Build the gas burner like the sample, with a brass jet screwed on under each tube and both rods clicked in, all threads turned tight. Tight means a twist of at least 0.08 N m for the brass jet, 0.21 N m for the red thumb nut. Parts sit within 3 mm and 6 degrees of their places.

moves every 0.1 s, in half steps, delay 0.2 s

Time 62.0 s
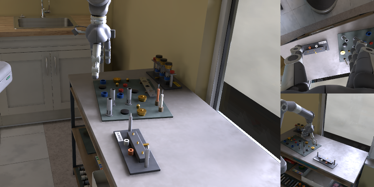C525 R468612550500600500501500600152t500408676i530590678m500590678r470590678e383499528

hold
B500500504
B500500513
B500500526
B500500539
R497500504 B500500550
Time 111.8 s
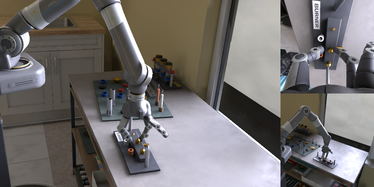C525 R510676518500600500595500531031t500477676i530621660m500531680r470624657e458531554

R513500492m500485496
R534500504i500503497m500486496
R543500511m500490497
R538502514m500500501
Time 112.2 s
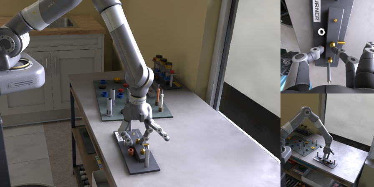C525 R513676515500600500595500530018t500477676i530620661m500519677r470624657e459533553

R519500519i500503497m500504501
R500500526m500506502
R498500536i500503497
R500500547i500503497
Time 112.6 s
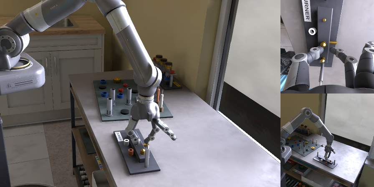C525 R517676517500600499595500531022t500474676i530619662m500519677r470624657e461535556

R504502547t500507498i500506494
R506502535t500512497
R490502514t500514497
R464500494t500513497
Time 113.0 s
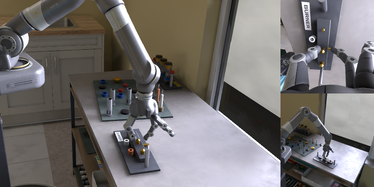C525 R517676525499600500595501531028t500470677i530618663m500521678r470624657e460534560

R454498484
R459498479t500499500e487484490
R482500475
R502500476t500495501
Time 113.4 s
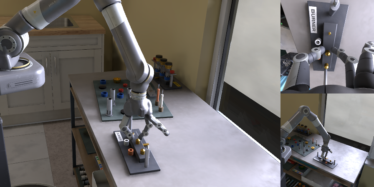C525 R509676523500600500595500531017t500481675i530619662m500521678r470624657e457530558

R505500468t500497501
R500502462m500497499
R494502463m500492498
R496502475m500487497
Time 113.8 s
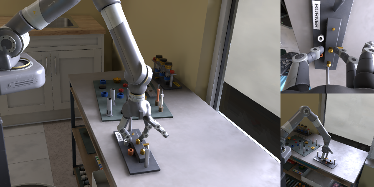C525 R510676518500600500595500531031t500477676i530619662m500531680r470624657e458531555

R513500492m500485496
R532500503m500485496
R528500505m500490497
Rm500499500
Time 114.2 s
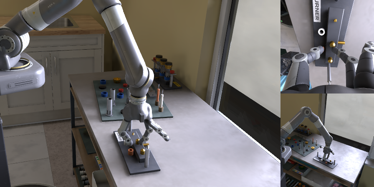C525 R513676515500600500595500530019t500477676i530619662m500519677r470624657e459533553

Rm500505501
Rm500506502
R504500501
R517502507
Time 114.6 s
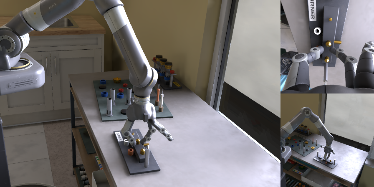C525 R514676515500600500595500531020t500477676i530619662m500519677r470624657e460534554

R528504513
R517504521
R500502526
R498500536
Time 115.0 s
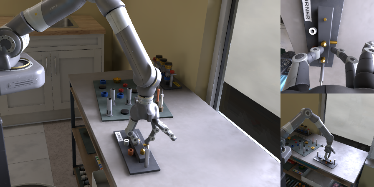C525 R518676517500600500595500531023t500475676i530619662m500521678r470624657e461536555

R500502547
R505502545t500507498
R506502535t500512497
R489502516t500514496
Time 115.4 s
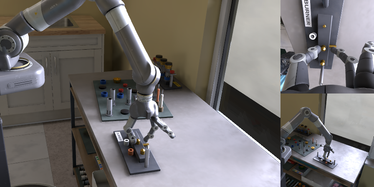C525 R516676523499600500595501531031t500467678i530619662m500521678r470624657e460535559

R468500495t500514496
R474498473t500508498
R494498463500494500500t500500501
R504502474500462500500t500496501
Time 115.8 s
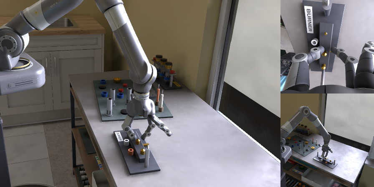C525 R513676523500600500595500531017t500481674i530619662m500521678r470624657e459532558

R504502490500426500500t500495501
R500498500500410500500t500496501e493492466
R500498500500410500500t500498501
R500500500500410500500
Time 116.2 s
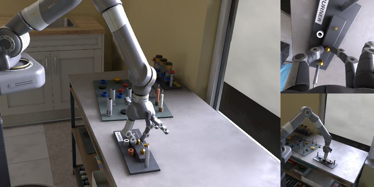C525 R513676520500600500571500570021t500476676i530619662m500521678r470624657e458531551

R500500500500416500500t500501500
R500500500500448500500t500501500
hold
R500500502
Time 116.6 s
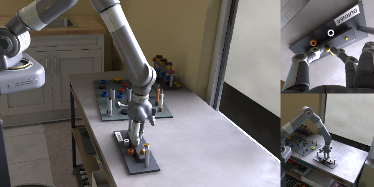C525 R513676519500600500522500598022t500476676i530619662m500521678r470624657e456530543

hold
Rt500505500m500496500
R500500500500500500500t500506500m500495500
Rm500495500
Rt500501500m500499500
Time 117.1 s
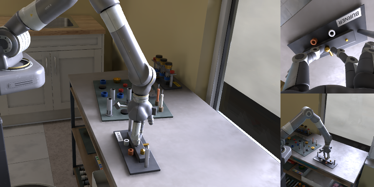C525 R513676520500600500521500598018t500478676i530619662m500520678r470624657e456530543

Rt500507497i500504496m500490496r500498502
Rt500513494i500501499m500480491r500493506
R500500500500508500500t500518492i500497503m500472487
R500500500500546500500i500495504m500474487r500492506
R500498502500588500500t500517493i500494504m500473488r500492506
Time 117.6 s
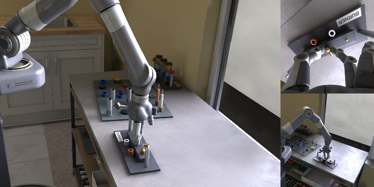C525 R513677519500600500522500598012t500481676i530617663m500517678r470621660e456530544

R500498502500606500500i500494504m500474488r500492506
R500498502500608500500i500495504r500492505e512512553
R500498500500610500500i500493504r500492505
R500498500500610500500r500492505
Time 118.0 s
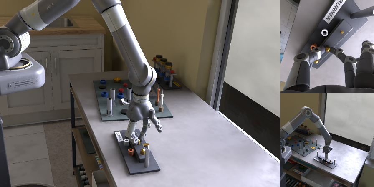C525 R513677520500600500576500565012t500481675i530610668m500516677r470612667e458532553

R501500496500610500500r500492505
R501500492498604500500i500495503r500492505
R500498490498582500500i500494503r500494503
R498498488498556500500
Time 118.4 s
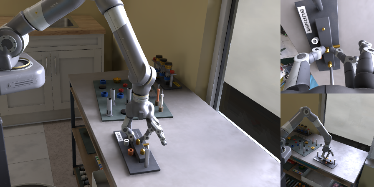C525 R513677521500600501599500487009t500483675i530604672m500515677r470602673e461536563

R495498483498530500500
Ri500497501r500498501
hold
Ri500497501r500497501
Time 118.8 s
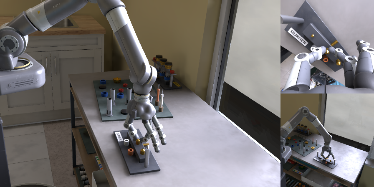C525 R514677522500600501588500453006t500484675i530598675m500513677r470597675e461537567

R498500498500500500500
hold
Rt500515494m500477489
hold
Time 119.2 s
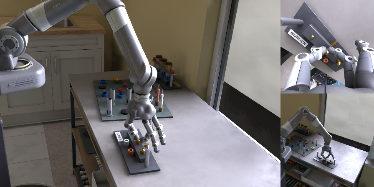C525 R514677522501600501588500452002t500486674i530595676m500511676r470594677e461537567

R500500500500500500500
hold
R497500495t500513494m500480490
hold
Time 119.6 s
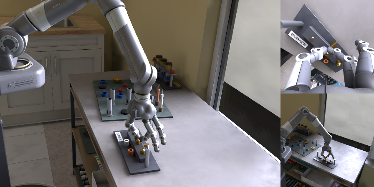C525 R515677523501600501587500452000t500489673i530595676m500507675r470594677e461537567

R500500500500500500500t500512494m500482490
Rt500511494
hold
R498500498t500510495m500483491
Rt500509495m500484491
R495498493t500507495i500502499m500487492r500503499
R489498480498496502500t500495499i500513493m500501498r500514493
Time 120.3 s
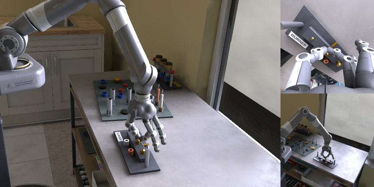C525 R515677523501600501587500451000t500489673i530595676m500507675r470594677e461537567

R486498475t500481502i500517491m500519503r500521487
R487498478498498502500t500475503i500522486m500527505r500522486
R489498480i500519487m500527505r500516489
Rt500489501i500514489m500515502r500511492
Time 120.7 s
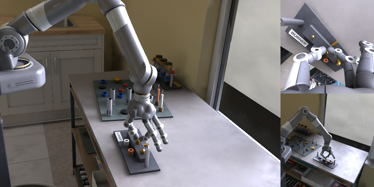C525 R513676520500600500588500453021t500476674i530611668m500521677r470613666e461537566

Rt500497501m500503500r500507494
Rm500498500
R500500500i500503497m500496500
Rt500501500i500505496
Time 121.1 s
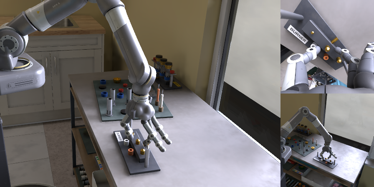C525 R513676520500600500588500453045t500466676i530621660m500534679r470623658e461537566

Rt500501500r500503497
Rt500501500i500503497m500499500
R500490500t500502500
R500468500
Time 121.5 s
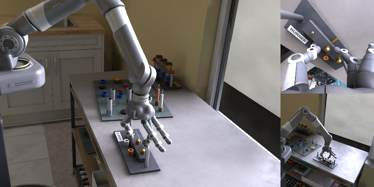C525 R513676520500600500588500453041t500466676i530625657m500531679r470622659e461537566

R501442508500498500500m500499499
R500422526500494500500
R500422549500486500500
R500440575500478500500
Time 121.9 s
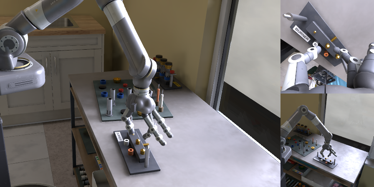C525 R513665522500600500589500455039t500468676i530625657m500530678r470622659e455530568

R501462593500474502500
R501478604500472502500
R501486606500470502500
R499490605500470500500e472492546
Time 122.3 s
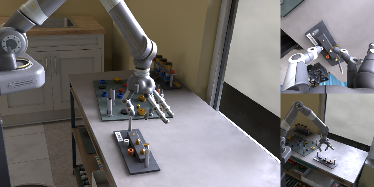C525 R513655541500600500596500473039t500468676i530625656m500530678r470622659e446522576

R501490606500470500500e474494544
R501490606500472500500
R501490606500472500500
R501490606500470500500
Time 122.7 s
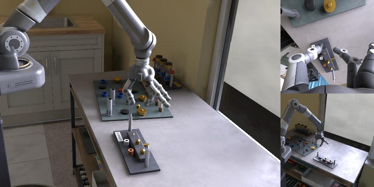C525 R513653565501600500600499495039t500468676i530625656m500530678r470622659e440520586

R501490606500470500500
R501490606502470500500
R499494603502470502500
R499500603500472500500
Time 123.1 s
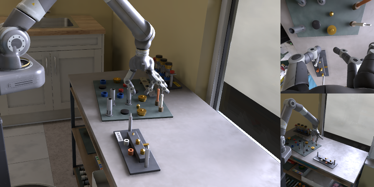C525 R513650588501600500598499518039t500468676i530625656m500530678r470622659e436520592

R500522597500474500500
R501552579500478500500
R501578553502486500500
R502592525502494500500
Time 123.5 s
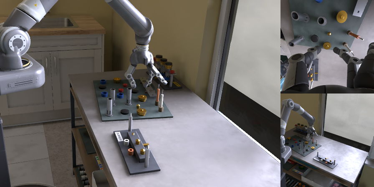C525 R513656609500600499593500538039t500468676i530625656m500530678r470622659e436526600

R501586504e531548519
R501568496
R499542496
R498518498500500498500
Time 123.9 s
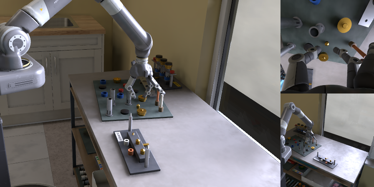C525 R514674612499600500592501540039t500468676i530625656m500530678r470622659e443536605

hold
R500500500
hold
hold
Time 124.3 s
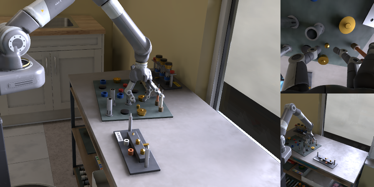C525 R514676612500600500592500540039t500468676i530625656m500530678r470622659e444537605

R500512500t500503500m500498500r500503497
R500524498t500504500m500496500
R500528498t500504500
R500522498t500504500m500496500r500503497
R500516500t500504500m500496500
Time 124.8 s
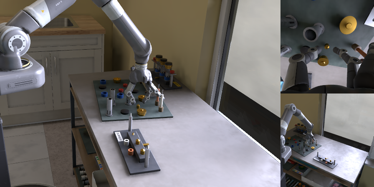C525 R514679612500600500592500540034t500470676i530625656m500528678r470622660e446540605

R500512500t500504500m500496500
R500506500t500504500m500496500
Rt500504500m500496500
Rt500504500m500496500
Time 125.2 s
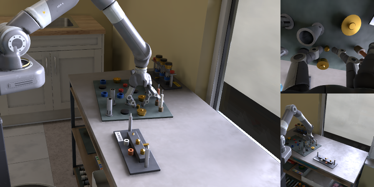C525 R514683612500600500592500540025t500475676i530625656m500523678r470621660e447541605

Rt500504500m500496500
Rt500504500m500496500
Rt500504500m500496500
Rt500501500m500499500
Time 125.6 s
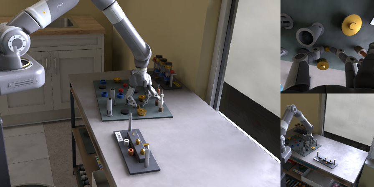C525 R513683612500600500592500540017t500479676i530625656m500519678r470621660e447541605

Rt500503499i500497503m500495498r500502498
R500498500t500506498i500493506m500490496r500498501
R500478500t500508497i500493506m500487495r500494505
R500452500i500492506r500493505
R500426500t500509497i500492506r500495504
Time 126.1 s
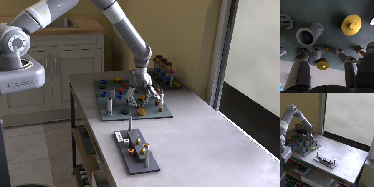C525 R514681612500600500592500540014t500480676i530620661m500517677r470616665e446540605

R499408496i500492506r500495503
R498402488500496500500t500508497i500492505r500494504
R498406473500490500500i500492505m500488496
R497428445500482502500i500492505r500494503
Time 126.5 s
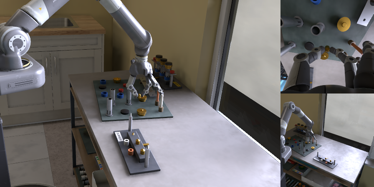C525 R513662611501600500591499541013t500481676i530611668m500517677r470609669e439529601

R495454418500474502500i500492505
R494482402500470502500i500492505r500496502e500472449
R493498397500468502500i500494503r500494503
R493506397500466500500
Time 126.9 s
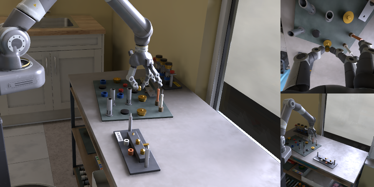C525 R512651594500600500582499557013t500481675i530601674m500517678r470603672e436519590

R493508395500466500500
R493506395498468500500i500498501r500496502
R493506397498468502500
R493506397500468502500
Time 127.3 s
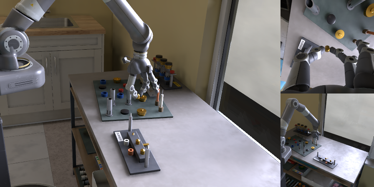C525 R511653571501600500565499576013t500481675i530598675m500517678r470598675e438516578

R493510395500468500500
R493516397498468500500
R494526404498470500500
R494550426500476500500
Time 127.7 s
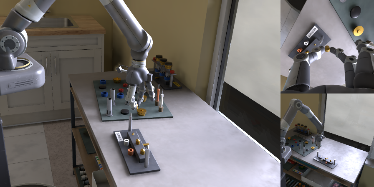C525 R509655549500600500544500590013t500481675i530596676m500517678r470596676e441516565

R496566449500484500500
R498564473
R499548494
R500526502
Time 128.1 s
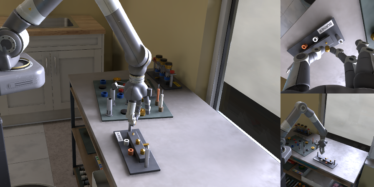C525 R508668537499600500532500595013t500481675i530596676m500517678r470596676e449522556

hold
hold
R498498500500498500500
Re499500504
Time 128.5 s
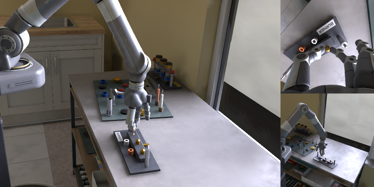C525 R508671537500600500532500595013t500481675i530596676m500517678r470596676e451523556

hold
hold
R500500500
R500502498
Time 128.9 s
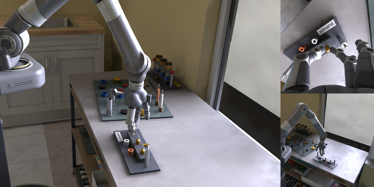C525 R508671537500600500531500595013t500481675i530596676m500517678r470596676e451523557

R500506498
R500508498
R500510500
R500510500
R500510500
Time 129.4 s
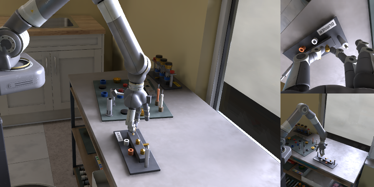C525 R508672536500600500531500595013t500481675i530596676m500517678r470596676e452525556

R500510500
R500510500
R500510500
R500510500
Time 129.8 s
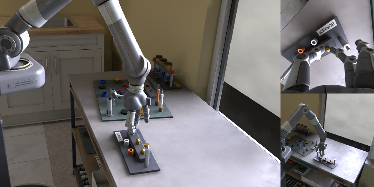C525 R508675536500600500531500595013t500481675i530596676m500517678r470596676e453526556

R500506500
R500500500
hold
R500500500
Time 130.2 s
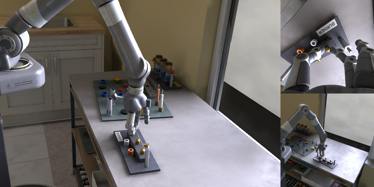C525 R508676536500600500531500595013t500481675i530596676m500517678r470596676e454526556

hold
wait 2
R500500500500546498500t500509497i500499500m500485494r500499500
R500500500500592500500t500511496m500482493
R500500500500608500500
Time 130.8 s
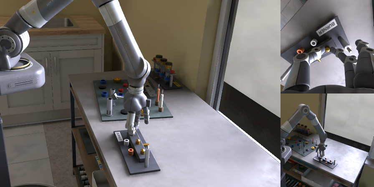C525 R508676536500600500544500590013t500481675i530596676m500517678r470595676e454526557

R500500500500602500500
R500500500500562500500
R500500500500520500500
R500500500500502500500
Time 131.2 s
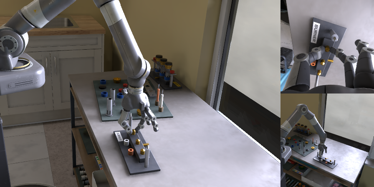C525 R508676536500600500591500542012t500481675i530595676m500517678r470595676e455529565

hold
Rt500509497m500486495
Rt500503499m500495498
Rt500499500m500501500
Rt500498500m500502500
Rt500497500m500503500
Rm500502500
hold
